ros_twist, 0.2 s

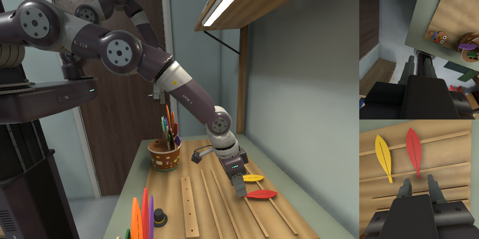R 645 -202 60, 29 1 -96, 1 -100 -1, 40. L 380 288 270, -14 -3 -99, 20 -98 0, 24. Base. Camera 474 -621 413, 2 96 -30, 100 -5 -6

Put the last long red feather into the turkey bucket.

right_twist: {linear: {x: 0.006, y: -0.002, z: -0.009}, angular: {x: -0.02, y: -0.01, z: -0.05}}
right_gripper: {position: 0.040}
left_twist: {linear: {x: 0.000, y: 0.000, z: 0.000}, angular: {x: 0.00, y: 0.00, z: 0.00}}
left_gripper: {position: 0.024}
cmd_vel: {linear: {x: 0.000, y: 0.000}, angular: {z: 0.00}}
